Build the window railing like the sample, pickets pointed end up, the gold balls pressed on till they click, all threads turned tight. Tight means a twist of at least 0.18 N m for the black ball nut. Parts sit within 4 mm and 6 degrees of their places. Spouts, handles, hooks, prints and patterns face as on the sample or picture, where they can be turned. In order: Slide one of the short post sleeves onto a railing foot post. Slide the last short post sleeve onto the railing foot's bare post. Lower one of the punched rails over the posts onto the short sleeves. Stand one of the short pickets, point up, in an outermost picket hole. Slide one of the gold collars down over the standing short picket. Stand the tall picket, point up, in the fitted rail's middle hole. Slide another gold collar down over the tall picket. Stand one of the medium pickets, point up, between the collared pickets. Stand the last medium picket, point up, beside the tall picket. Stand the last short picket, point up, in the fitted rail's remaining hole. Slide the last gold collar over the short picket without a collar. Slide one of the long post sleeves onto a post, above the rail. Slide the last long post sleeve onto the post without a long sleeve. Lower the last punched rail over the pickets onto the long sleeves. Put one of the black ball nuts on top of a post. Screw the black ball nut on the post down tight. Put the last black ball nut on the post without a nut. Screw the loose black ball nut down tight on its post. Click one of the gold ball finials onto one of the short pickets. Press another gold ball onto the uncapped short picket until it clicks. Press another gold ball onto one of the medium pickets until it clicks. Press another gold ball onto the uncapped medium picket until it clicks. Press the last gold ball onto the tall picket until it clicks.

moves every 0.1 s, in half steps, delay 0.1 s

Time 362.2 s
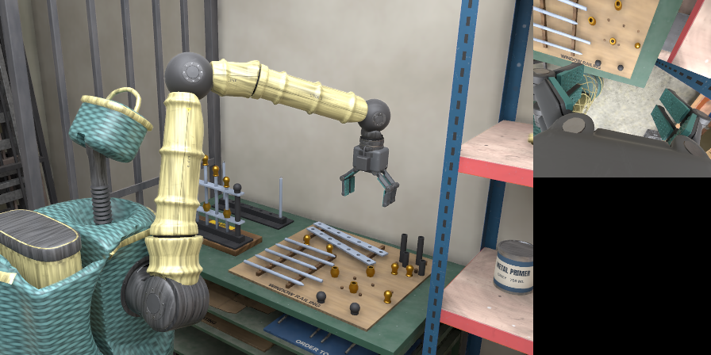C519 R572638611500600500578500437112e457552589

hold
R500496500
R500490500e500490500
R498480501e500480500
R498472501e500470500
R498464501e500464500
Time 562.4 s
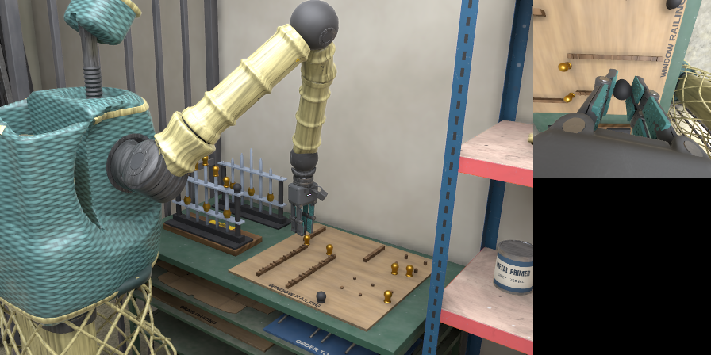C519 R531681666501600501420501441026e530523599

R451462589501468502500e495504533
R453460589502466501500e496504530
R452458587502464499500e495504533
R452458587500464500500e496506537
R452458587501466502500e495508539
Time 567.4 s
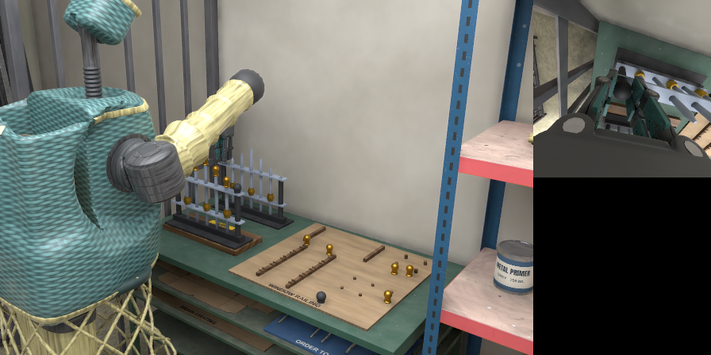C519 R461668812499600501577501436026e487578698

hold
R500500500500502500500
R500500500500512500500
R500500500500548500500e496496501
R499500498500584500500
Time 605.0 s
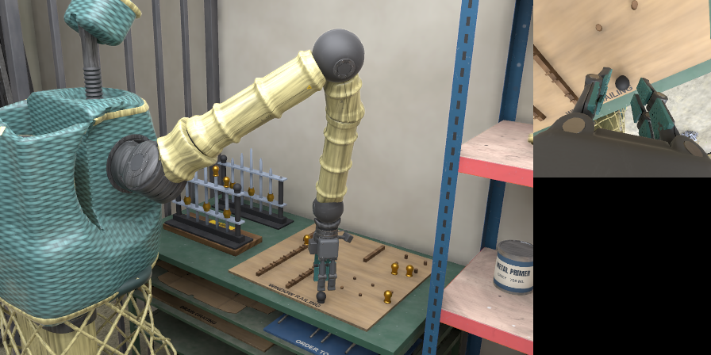C519 R546705619500600502512502401044e541537570

hold
hold
hold
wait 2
R497498503
hold
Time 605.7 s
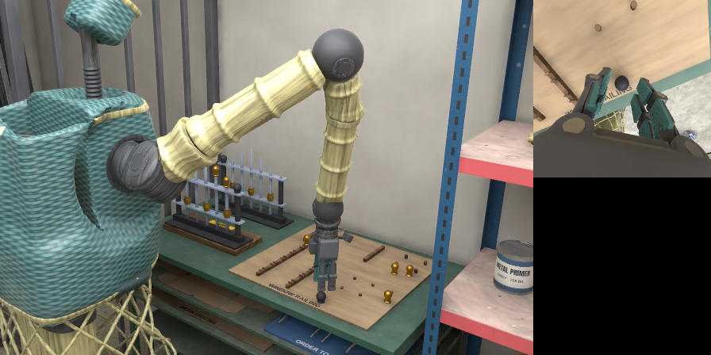C519 R546705619500600502512502401044e541537571

hold
hold
R495512497500502500500e507508510
R490526495e514516519
R490538495e519528524
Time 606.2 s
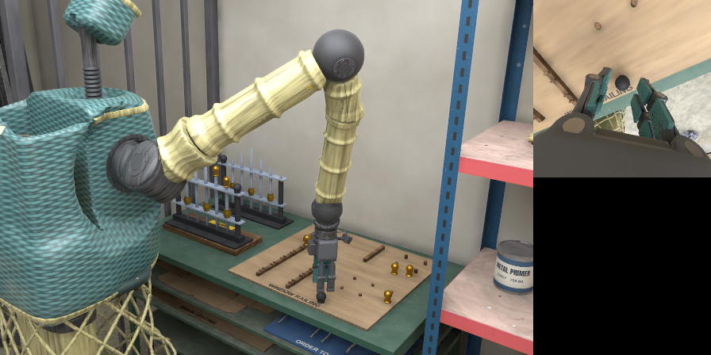C519 R545707619500600502511502401044e542537572

R493546498498502499500e525538520
R496538499e522536512
R499524498500500500500e514524504
R500510500
hold
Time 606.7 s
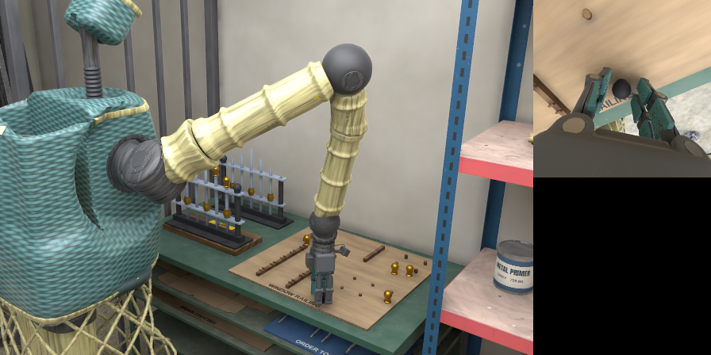C519 R544716618500600501511501401044e547545576

hold
R500500500500500500460
R500500500500500500460
R500500500500500500460
R498498501500500500474
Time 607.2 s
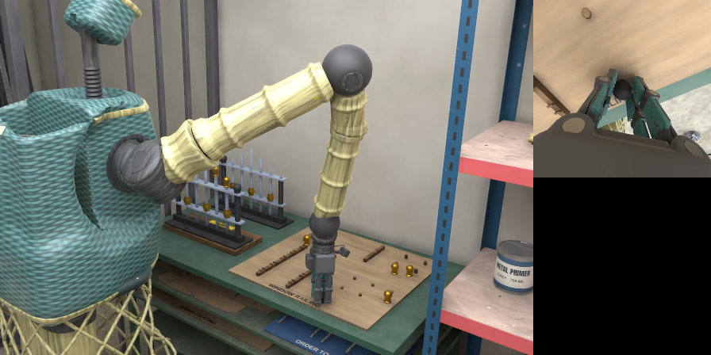C519 R544716618500600501511501401026e547546576

hold
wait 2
R500486500
R501474502
R497468503
R495468506499500502500
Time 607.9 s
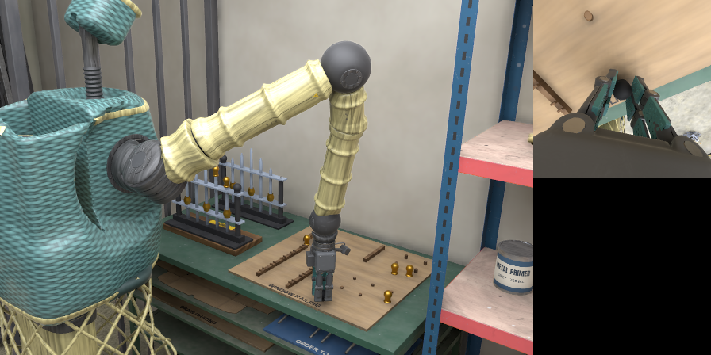C519 R544713619500600501511501401026e545541576

R494472523498502509500
R492474544498502515500
R486468567497502526500
R483458584497504532500e528558430
R479454593498506536500e530562454
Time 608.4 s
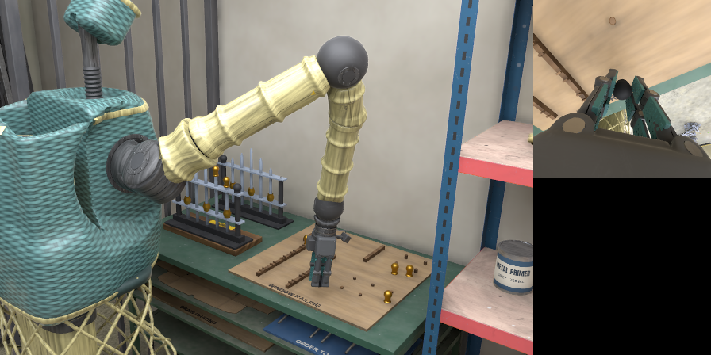C519 R542704630485599499509500400026e546546567

R478452598500508535500e528560482
R479452600499510534500e524550505
R479452600501514531500e521540523
R478454598501516527500e518530532
R480454597502518522500e513522538
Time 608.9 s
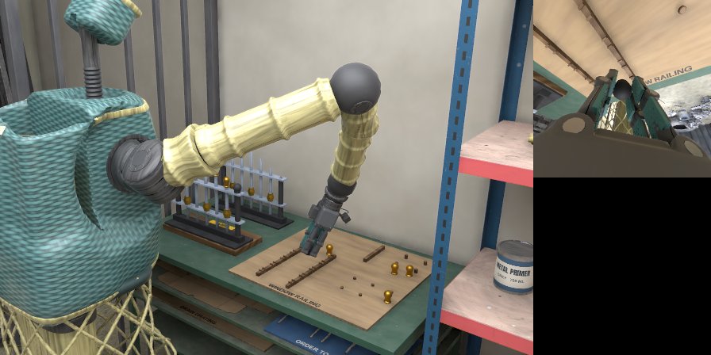C519 R536691656456590501499501400026e552557571

R481454599501522518500e509514539
R481454599501524512500e503504541
R478456598502526508500e498492544
R481456599501526502500e492482552
R481458599499526498500
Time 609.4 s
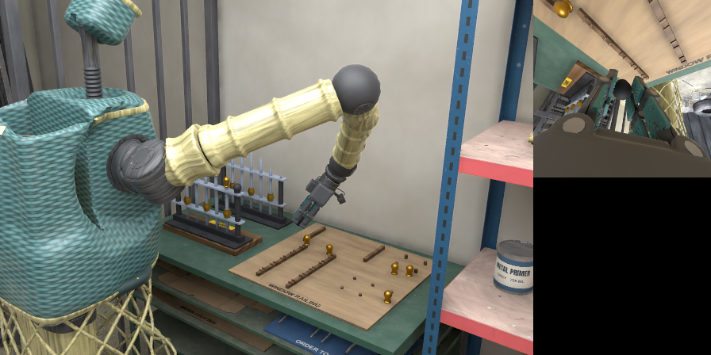C519 R532680680446584511481501402026e553557580

R481460599500528494500
R481460601499528490500
R481462601496526487500e460446586
R482466603493524483500e450442600
R482472603491524482500e436440610
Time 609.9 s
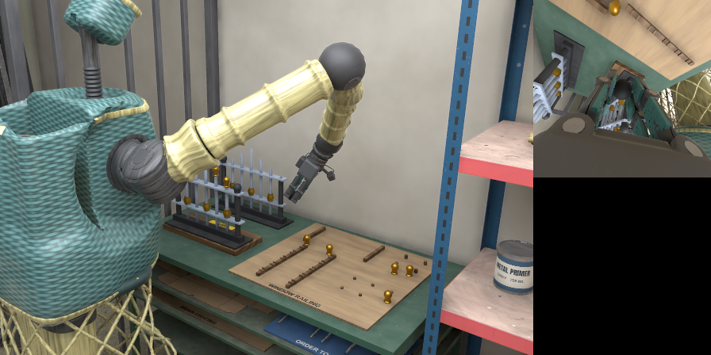C519 R527667711457588522456501410026e543542606

R482476603490522480500e422442620
R482478605489520478500e415450624
R482484603487518477500e413464625
R482492603485514475500e406476627
R483500601483512476500e397488632
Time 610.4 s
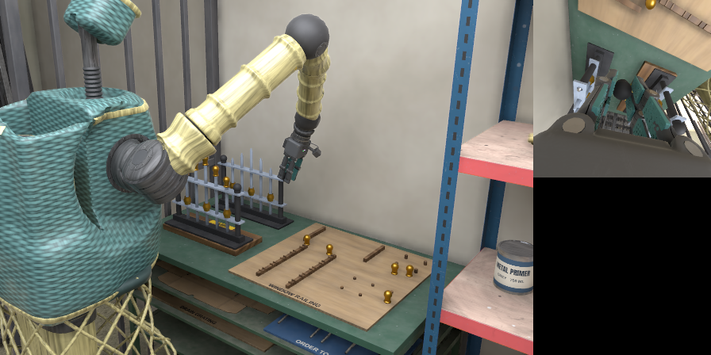C519 R522662739477596517441500420026e521531640

R484506596482510474500e394500631
R485510584485506475500e406510613
R488512568488502481500
R494510545492502486500
R499506525495502491500
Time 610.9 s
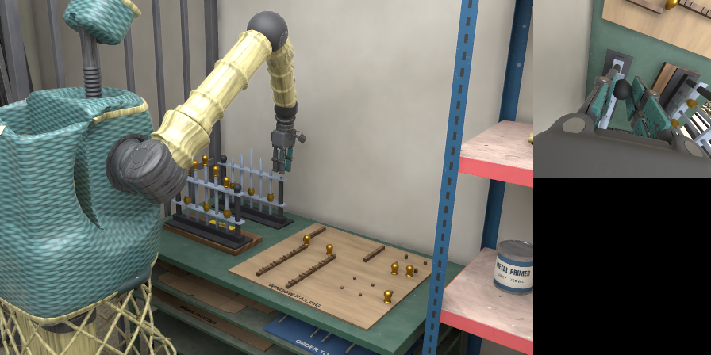C519 R518664760496600504436500423026e502533664

R499502511496500495500
hold
hold
hold
hold
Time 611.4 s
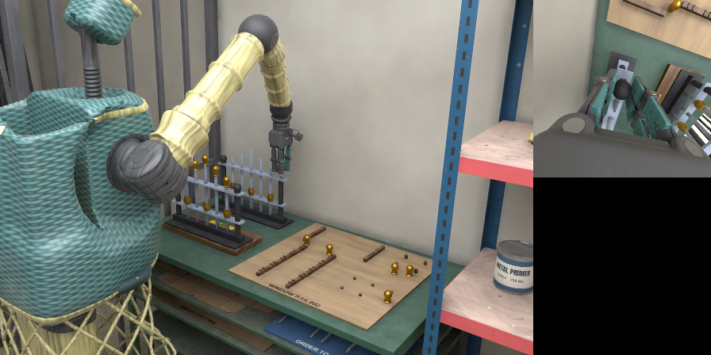C519 R518665764500600500436501423026e497535670

hold
R501498498
hold
hold
hold
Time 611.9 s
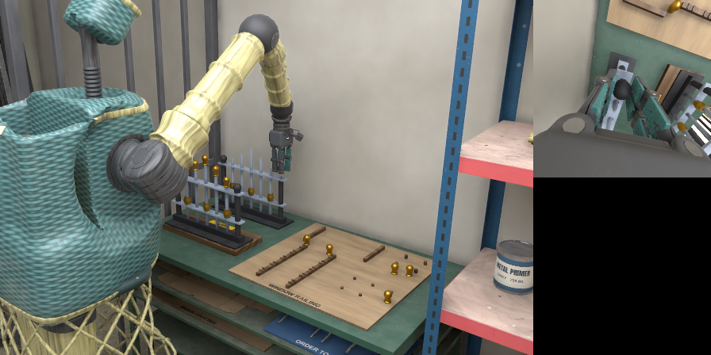C519 R518665764500600501436501423026e497535670

hold
R498504499
R498510499502500501500
R498514499
R499514498
R499512498
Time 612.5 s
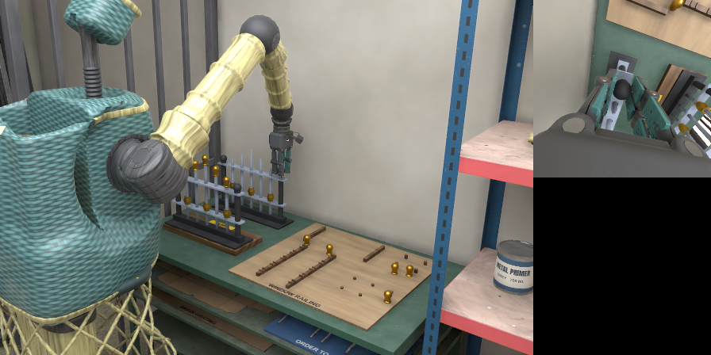C519 R518668763500600502436501423026e498536670

R498510501
hold
R499506498
hold
hold
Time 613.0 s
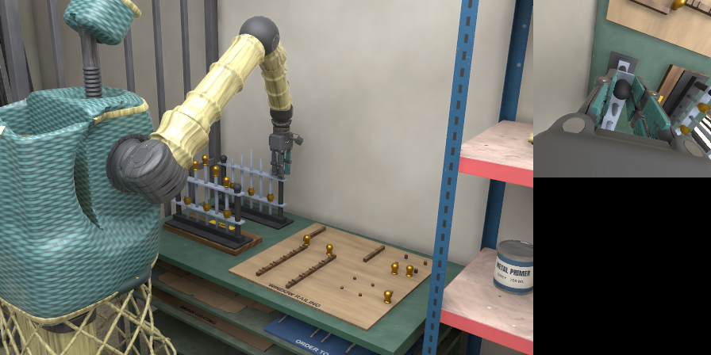C519 R518668764500600502436501423026e498536671

R500500500500500500500
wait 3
R499502498500502500500
R499504498500512500500
R499504496500548500500
R499506496500588500500e449490525
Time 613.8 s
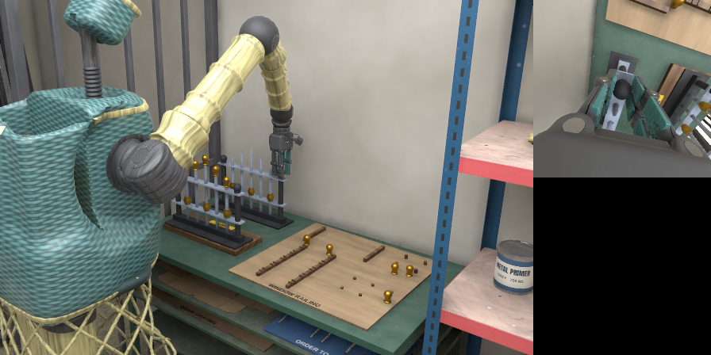C519 R518668764500600502433501426026e497536671

R499506496498606501500
R497504497498608501500
R497504497498590501500e444496529
R497506497498566501510
R499506496498536501509
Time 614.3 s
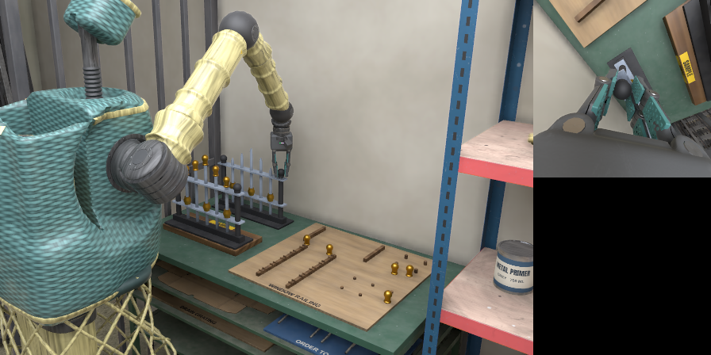C519 R518668764500600502400500503026e482533678

R499504498498502501500
R500498500500456500500
R499498498500416500500e553504474
R501500498500398500500
R502500499500396500500e566512470
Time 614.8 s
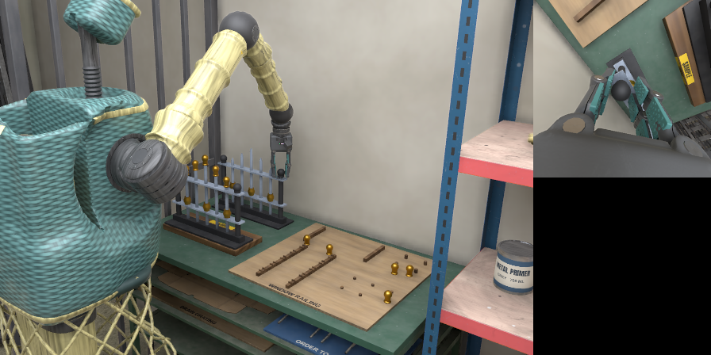C519 R518669763500600502401500486035e485534677

R501500502499396498500
R501500502499396498500e563518473
R500500500500396500500
R502500499500398500500
R500500500500396500500e559528473
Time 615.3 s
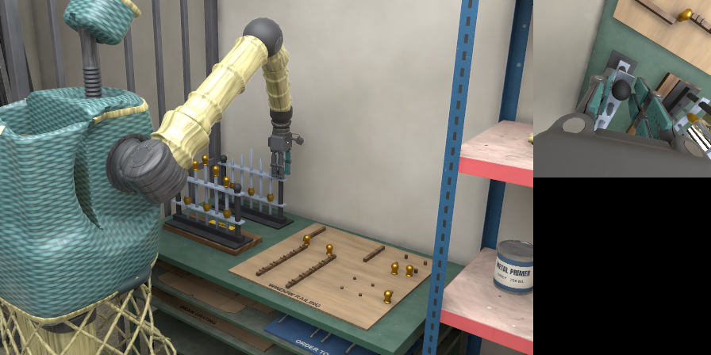C519 R518669763500600502458501409035e502538669

R496500501500396500500
R498500501500398500500e555532476
R500500500500398500500
R502500499500396500500e548536478
R499500502500396500500
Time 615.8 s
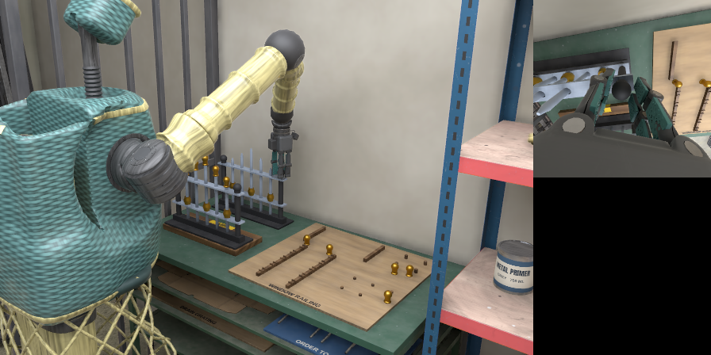C519 R519669763500600502560502420035e519548661

R499500502499396498500e541536482
R498500501499396498500
R498500501500396500500e537536483
R498500501500396500500
R500500500500396500500e531536485
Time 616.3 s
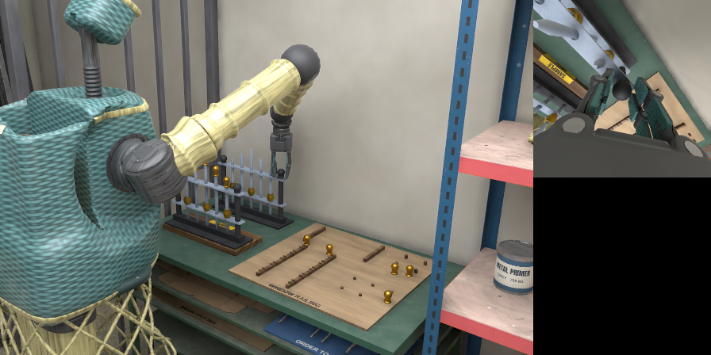C519 R518669764500600501600500507035e529558656

R498500501500396500500
R498500499500396500500e525534486
R498500499500396500500
R500502500500396500500e522534489
R500500500502396499500
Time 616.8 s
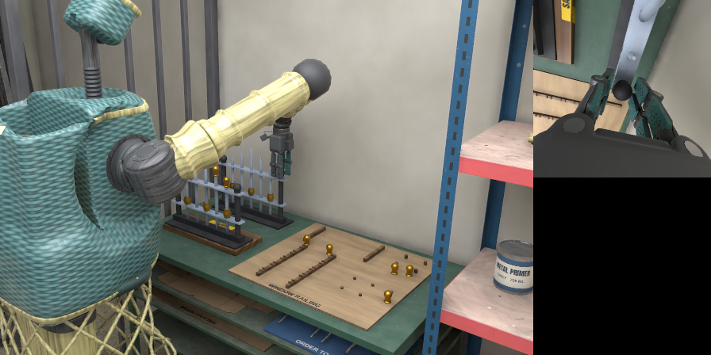C519 R518669763500600501558499582035e534565653

R498500501502396499500e520530490
R498498499499404498500
R499500498499440498500
hold
R498500501
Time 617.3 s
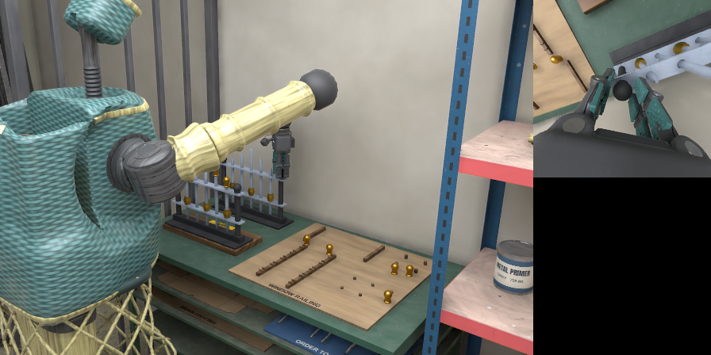C519 R519669763500600501477499597035e539571651

hold
R498500501500500500500
hold
R500500500500502500482
R500500500500504500500
R500498500500526500500e500500500
R500498500501566502500
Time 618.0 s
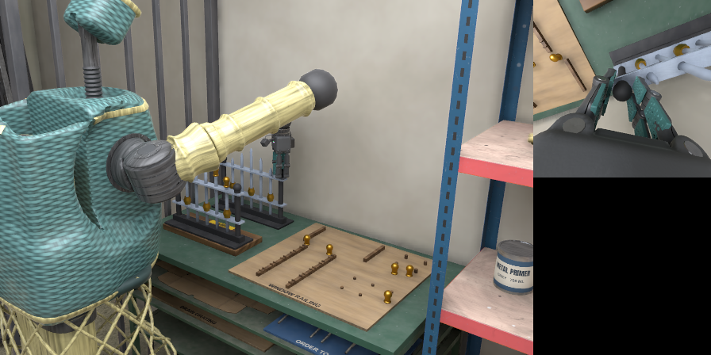C519 R519669763500600502479499598026e538571651

R500498500501596502500e487476506
R500498500500604500500
R500498500500604500500e480470510
R500498500498604501500
R500498500500606500500e478470511
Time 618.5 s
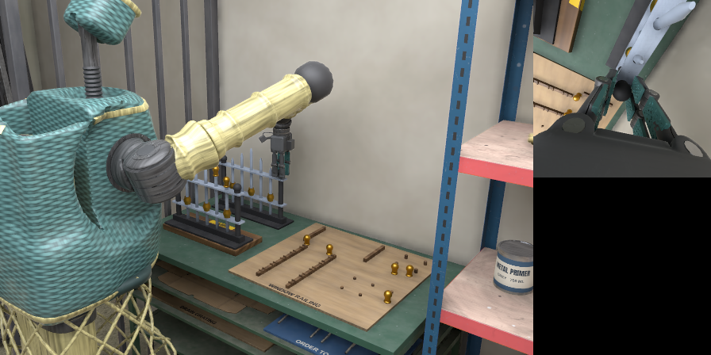C519 R518669764500600502563499577026e534564654

R500498500500608500500
R499498498498608501500
R499498498500608500500e469464515
R499498498500610500500
R501498498501610502500
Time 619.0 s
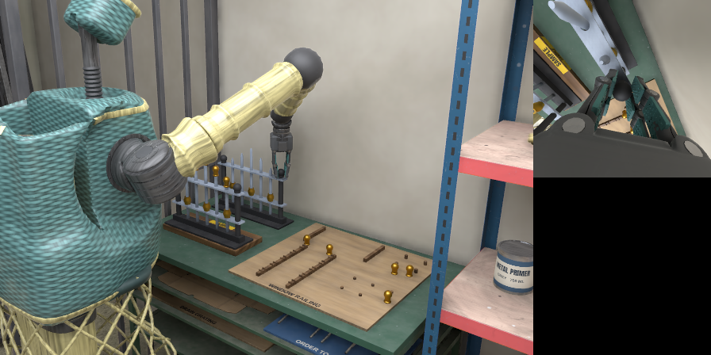C519 R518669764500600502599500486026e526554658

R501498498501610502500e463464517
R499498498498608501500
R499498498498608501500e454466522
R499498498500610500500
R499498498500610500500e448466523
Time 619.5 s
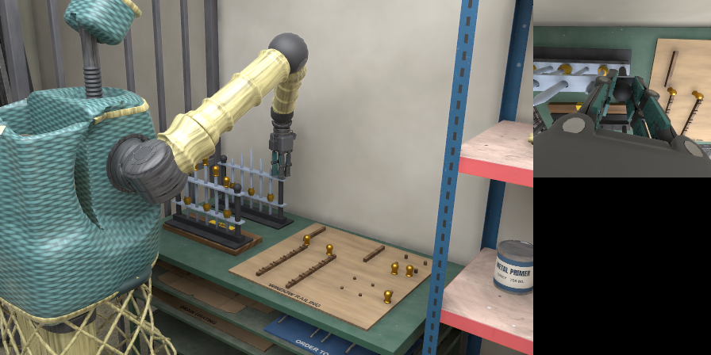C519 R518669764500600502548502412026e517546662

R499498496500610500500
R499498496500610500500
R499498496498610501500e441474527
R499498496498608501500
R499498496498608501500
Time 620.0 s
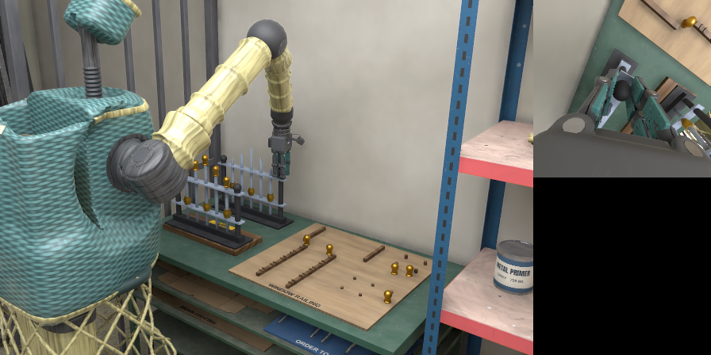C519 R518669764500600502448502414026e502538669

R499498496498610501500e434484530
R497498497498610501500
R498498499498600501500
R498498499498576501500e452496522
R499498498498548501510
